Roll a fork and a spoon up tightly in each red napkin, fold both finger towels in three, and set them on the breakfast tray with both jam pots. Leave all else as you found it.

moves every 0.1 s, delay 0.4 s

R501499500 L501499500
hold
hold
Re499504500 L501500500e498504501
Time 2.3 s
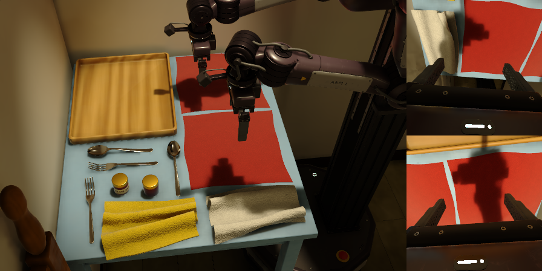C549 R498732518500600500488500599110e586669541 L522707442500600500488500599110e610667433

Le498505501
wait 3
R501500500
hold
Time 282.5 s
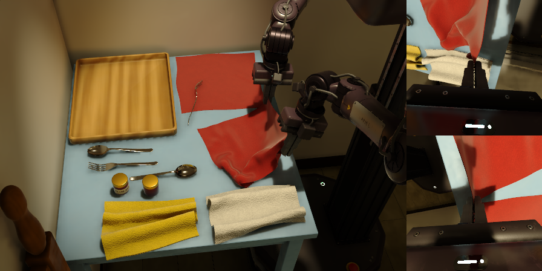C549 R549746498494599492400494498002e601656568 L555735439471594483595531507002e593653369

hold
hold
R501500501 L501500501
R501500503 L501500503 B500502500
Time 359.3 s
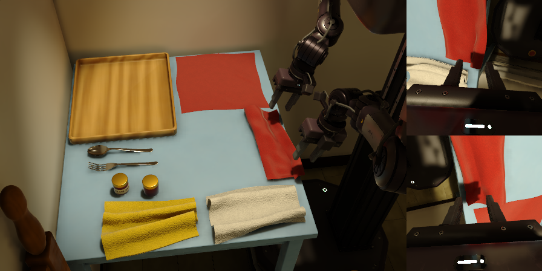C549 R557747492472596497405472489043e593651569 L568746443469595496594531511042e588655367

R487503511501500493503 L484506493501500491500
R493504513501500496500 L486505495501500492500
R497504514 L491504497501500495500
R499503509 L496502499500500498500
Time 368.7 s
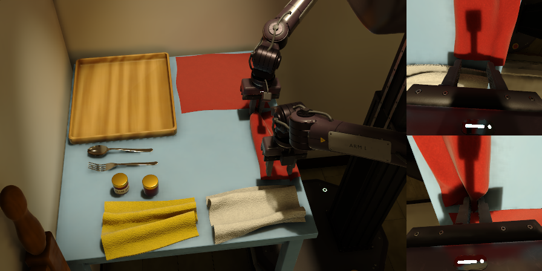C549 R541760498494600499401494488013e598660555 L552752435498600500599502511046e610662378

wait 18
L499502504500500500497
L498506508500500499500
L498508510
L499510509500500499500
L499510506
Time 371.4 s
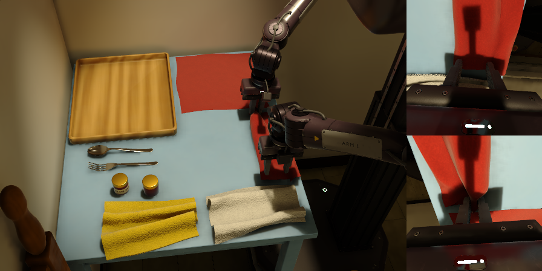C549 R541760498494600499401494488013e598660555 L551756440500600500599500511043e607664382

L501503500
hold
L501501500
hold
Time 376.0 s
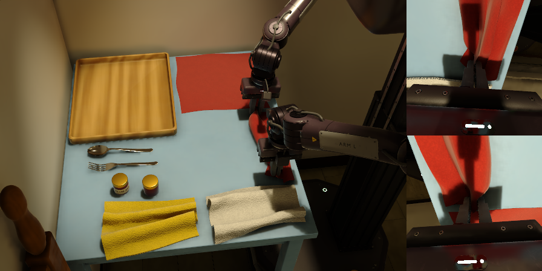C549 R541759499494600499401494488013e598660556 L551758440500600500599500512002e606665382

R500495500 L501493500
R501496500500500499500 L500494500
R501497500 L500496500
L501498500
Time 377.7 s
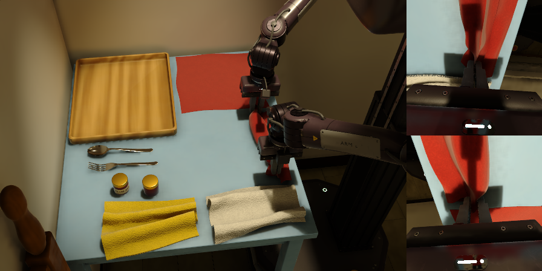C549 R541757499496600499401496489013e599660555 L551757439500600499599500512002e606664382

hold
hold
hold
L502501500500500500540
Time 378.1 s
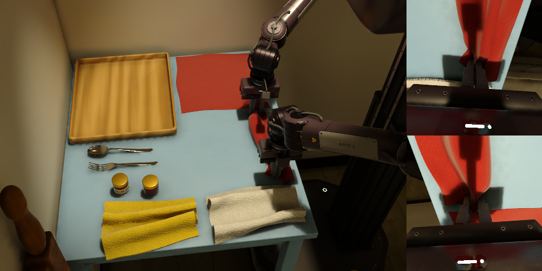C549 R541759499495600499401495489013e598660555 L551759440500600500599500512002e605665382

L502501500500500500540
L502500500500500500540
L502500500500500500540
L501501500500500500537
hold
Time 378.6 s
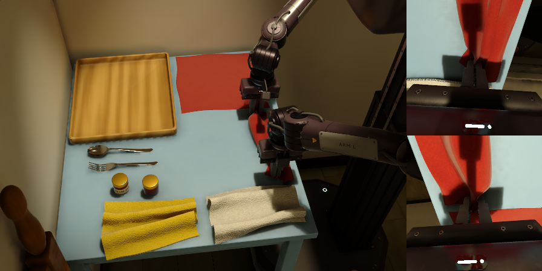C549 R541759499495600499401495488013e598660555 L551760440500600500599500512002e605664382

hold
hold
hold
hold
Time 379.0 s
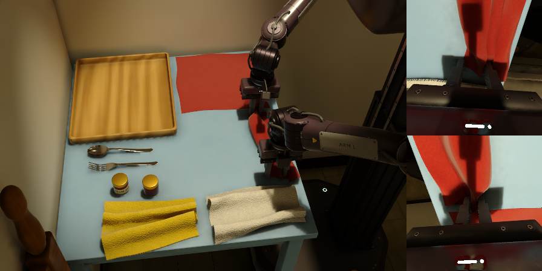C549 R541759499495600499401495488013e598660555 L551760440500600500599500512037e605664382

L502496499500500500506
L502492498500500500517
L501489498
L501486498500500501523
L502487498
L501491498
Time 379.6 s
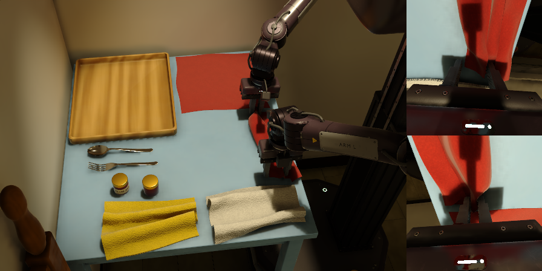C549 R541759499495600499401495488013e598660555 L551759440500600500599500512045e606664382

L500495500
hold
hold
hold
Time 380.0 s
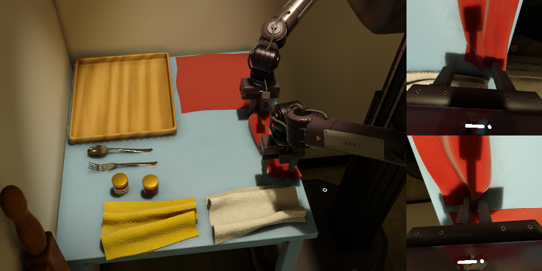C549 R541759499495600499401495488013e598660555 L552754439500600500599500512068e608664381

L504503502500500499496
L507506504500500498500
L506508504500500498496
L503509502
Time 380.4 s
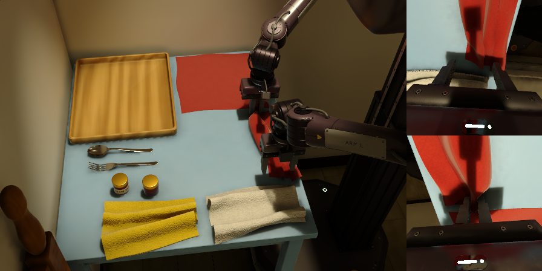C549 R541759499495600499401495488013e598660555 L552753439500600500599500512068e609664381

L501509500
L501509499
L501508500
L501506500
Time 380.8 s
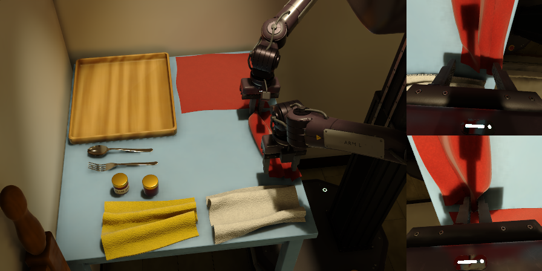C549 R541759499495600499401495488013e598660555 L554756440502600500599498512067e608664382

L500503500
L501502500500500500497
L501502500
L501502500500500501497
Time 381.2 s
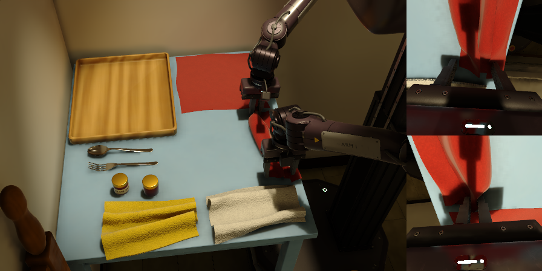C549 R541759499495600499401495488013e598660555 L554759440502600500599498512064e607665383

hold
L501502500500500501497
L501502500500500500497
L501502500500500500497
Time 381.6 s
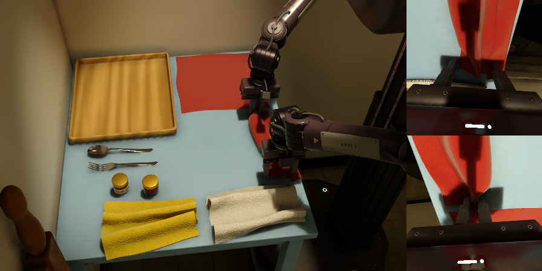C549 R541759499495600499401495488013e598660555 L554760440503600500599497511064e606665383

hold
L500502499
hold
hold
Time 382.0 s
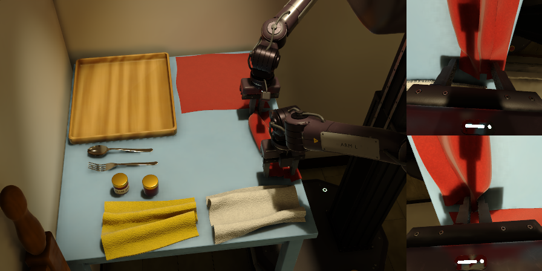C549 R541759499495600499401495488013e598660555 L554760440503600500599497511062e606665383

L501502499500499501496
hold
L500502499499500501496
hold
L500502499500500501496
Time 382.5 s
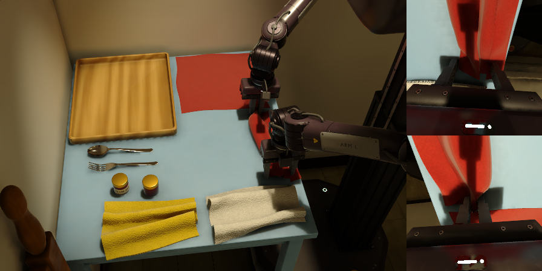C549 R541759499495600499401495488013e598660555 L554760440503600501599497511057e606665383

hold
L500502499500499501496
hold
L501503499499500501496
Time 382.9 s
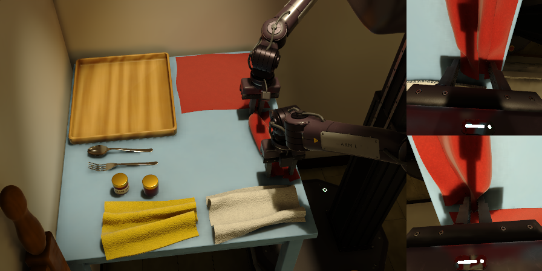C549 R541759499495600499401495488013e598660555 L554760440503600500599497511050e606665383

hold
L501502499499500501496
hold
L500502498500500501496
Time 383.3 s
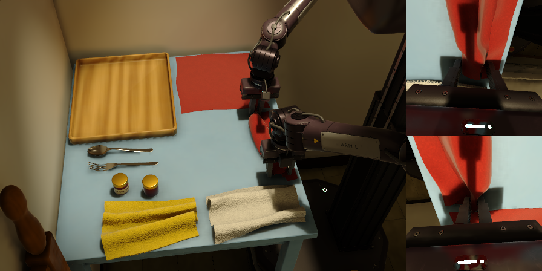C549 R541759499495600499401495488013e598660555 L554760440503600501599497512042e606665383

hold
L500502498500500500496
hold
L500502499499499501496
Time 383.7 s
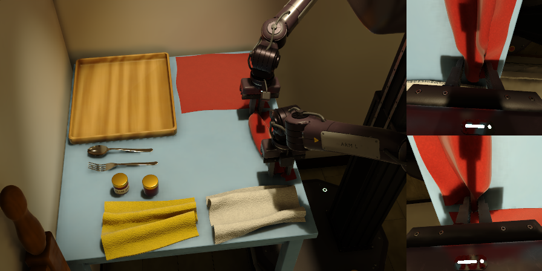C549 R541759499495600499401495488013e598660555 L554760441502600500599498511035e606665383

hold
L501502499500500501496
hold
L500502499499500500496
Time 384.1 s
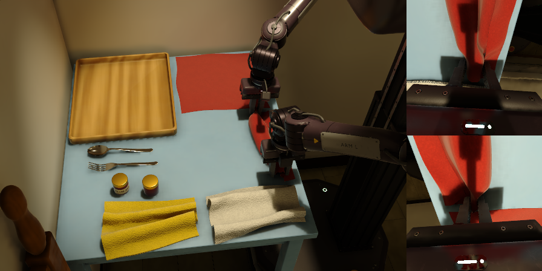C549 R541759499495600499401495488013e598660555 L554760440503600501599497511027e606665383

hold
L500502499500500500496
hold
L501502499500500501496
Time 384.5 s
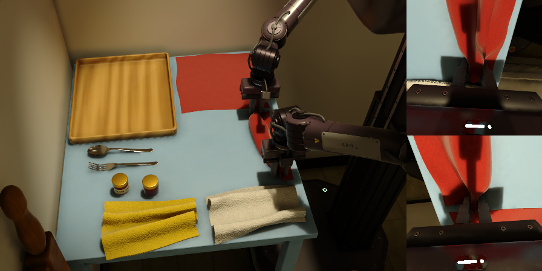C549 R541759499495600499401495488013e598660555 L554760440502600501599498511020e606665382

hold
L500502499499499500496
hold
L501503499500500500496
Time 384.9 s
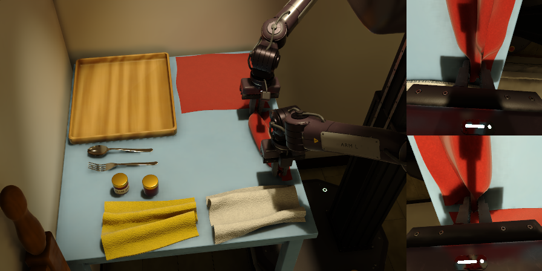C549 R541759499495600499401495488013e598660555 L554760440503600501599497511015e606665383

hold
L501502499500500501497
hold
L501503499499500500497
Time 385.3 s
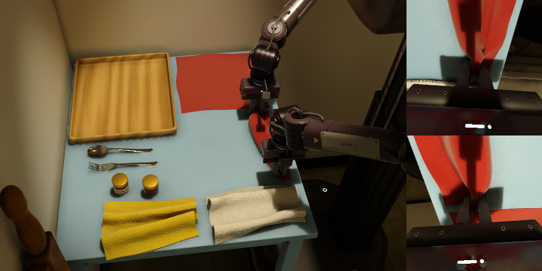C549 R541759499495600499401495488013e598660555 L554760440503600500599497512010e606665383

hold
hold
hold
R501499499 L501501499
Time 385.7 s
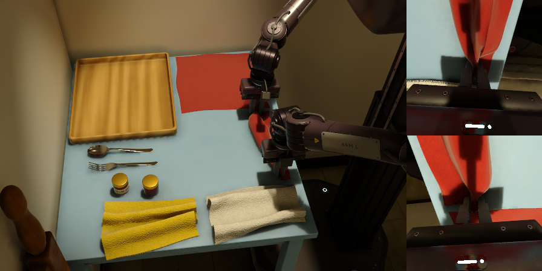C549 R541759499495600499401495488013e598660555 L554760440502600501599498511003e606665382

R501497499 L501498499500500500505
R500494500 L500495499
R500492500 L500492499
R500491500 L500490500
R499490500 L499489500
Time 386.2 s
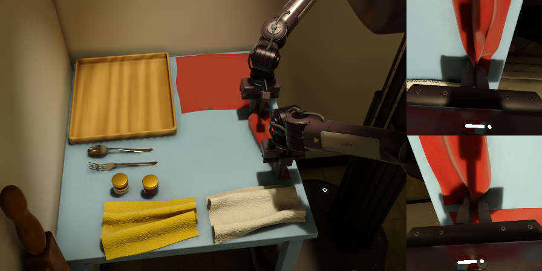C549 R541759499495600499401495488013e598660555 L554760440502600500599498511003e606665383

R498490499500500499500 L498489500
R499490499 L498489500
R499489499500500499500 L497488499
R498489499500500499500 L497488499500500501500
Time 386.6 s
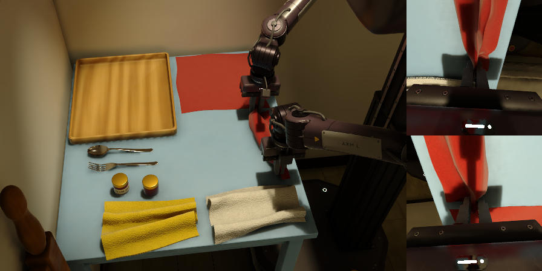C549 R541756499495600499401495488013e599660555 L553757440502600500599498511003e608664383

R497488500501500499500 L496487499
R496487500501500498500 L493486499
R495487499 L491486499500500501500
R494487499500500499500 L491487498
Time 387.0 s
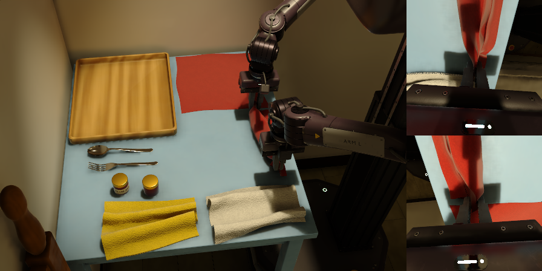C549 R540752498496600499401496488012e601660554 L552752440502600500599498511003e609665384

R493487500500500499500 L490487498
R493488499 L488488499
R492489499 L487489499
R489489499 L486490498
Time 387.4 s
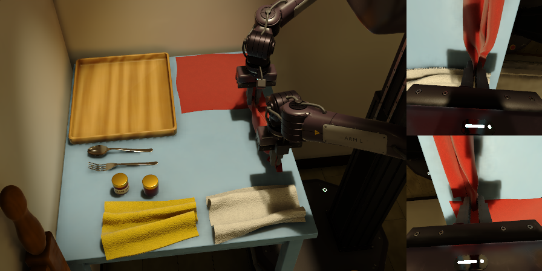C549 R538746498499600500401499488013e603662549 L549746440501600500599499511003e611665386

R487490498 L484491498
R485491498 L482491498
R483492498 L481491498
R483493498 L481492498500500501500
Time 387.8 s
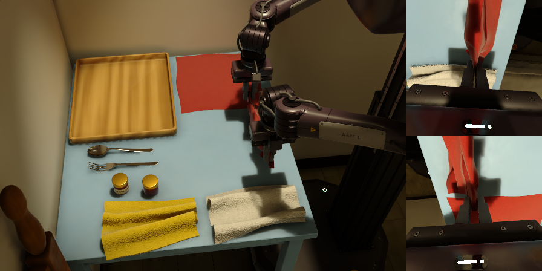C549 R534741498500600500401500488013e605664543 L543741439501600500599499511003e611667391

R486494498 L484494498
R490495499 L488496498
R495497499 L495498499
L499499499
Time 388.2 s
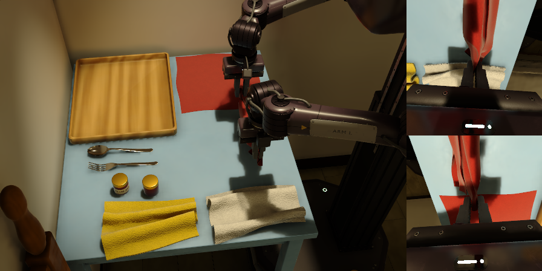C549 R528737497500600500401500488013e602667535 L535737438501600500599499511003e608668398

L501499500
hold
hold
hold
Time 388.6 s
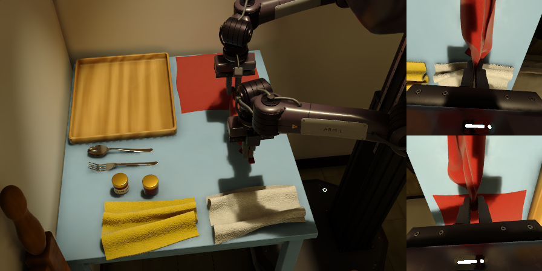C549 R523736497500600500401500488013e599668531 L530735437500600500599500511003e605669401

hold
R501503500 L501503500
R501507500 L501508500
R501511500 L500512500
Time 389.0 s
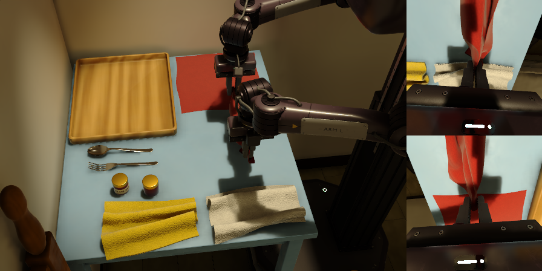C549 R523736497500600500401500488013e599668531 L530735437500600500599500511003e605669401

R501514500 L501515500
R501515501 L501516499
R501515500 L501515499
R501514499500500500500 L501514500
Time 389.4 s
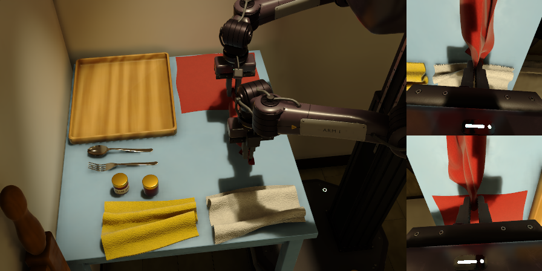C549 R523737497500600500401500488013e598668533 L530736438500600500599500511003e604669399

R501513499 L501514500
R501512500 L501513500
R501511500 L501512500
R502511500 L502512501
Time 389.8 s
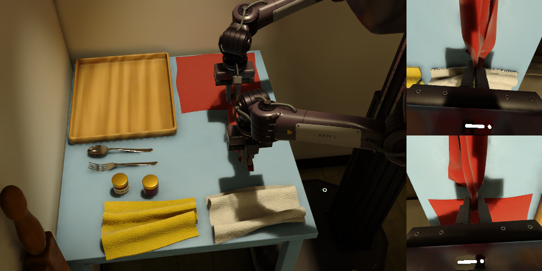C549 R523744497500600500401500488013e595667538 L530744437500600500599500511003e601668394

R503510500 L502511500
R504510501 L502510500
R504509501 L502510500
R504508500 L502509500
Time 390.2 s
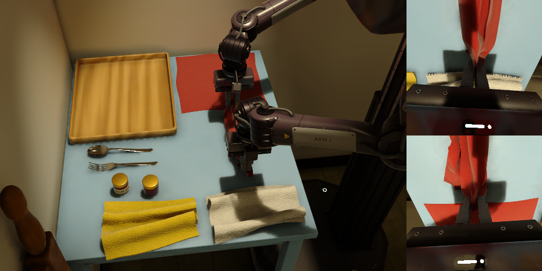C549 R523749497500600500401500488013e592667541 L530749437500600500599500511003e598667392

R504507500 L502508499
R504506500 L502506500
R503504500 L502505500
R502501500 L502503500
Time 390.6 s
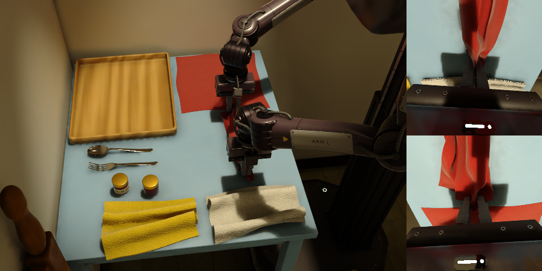C549 R524754497500600500401500488013e591666543 L530755438500600500599500511003e596667391

hold
hold
R501500500
hold
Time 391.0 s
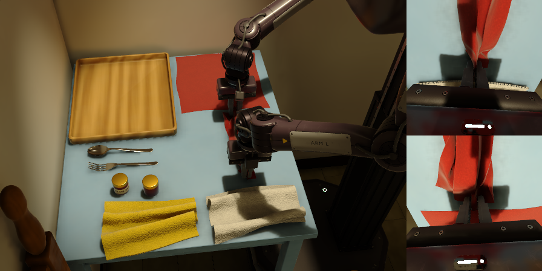C549 R525757497500600500401500488013e590666543 L530758438500600500599500511003e595667390

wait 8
R501499500500500500513
hold
hold
hold
hold
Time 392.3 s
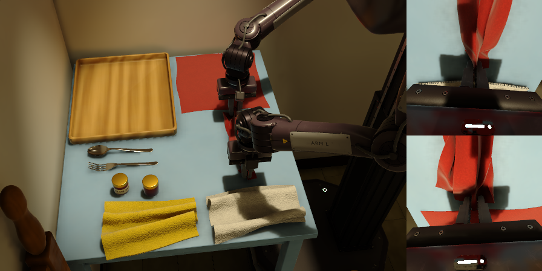C549 R525757497500600500401500488013e590666544 L531758438500600500599500511003e595667390

hold
hold
hold
R501495500
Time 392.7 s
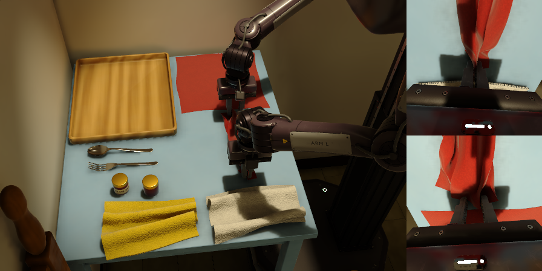C549 R525757497500600500401500488025e590666544 L531758438500600500599500511003e595667390

R501491500
R501487500
R503483499500500500503
R505483498
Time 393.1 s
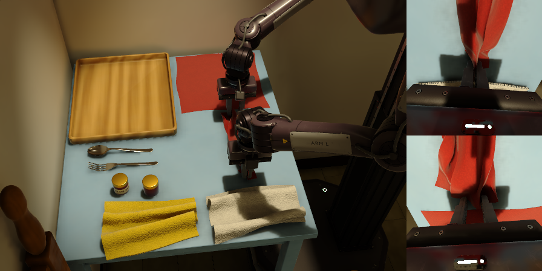C549 R525757497500600500401500488026e590666544 L531758438500600500599500511003e595667390

R507483496500500500510
R513484492
R516486490500500500507
R515490490
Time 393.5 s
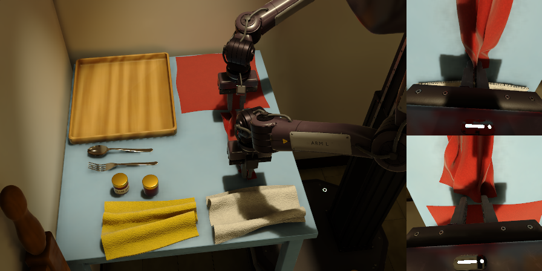C549 R526752497500600500401500488026e593666543 L531758438500600500599500511003e595667390

R512493492
R507496495
hold
hold
